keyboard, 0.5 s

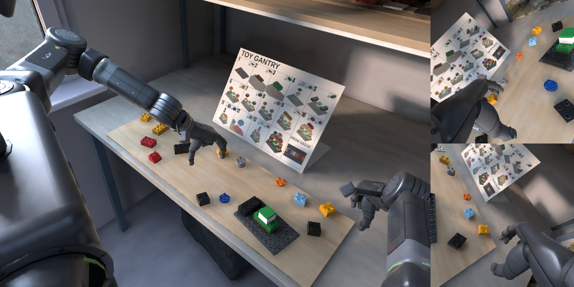R 361 615 474, 0 100 1, 19 -1 98, 53, tips 15 13 124, 24 81 126, 6 81 125, -10 40 67, -21 39 60. L -26 634 708, 2 100 0, -93 2 -37, 86, tips 15 3 124, 23 -97 125, 6 -98 125, -10 -41 65, -21 -39 59. Base. Camera 705, 0 63 78, 100 0 0

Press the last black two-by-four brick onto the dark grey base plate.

L> a67 f5 w83 e7
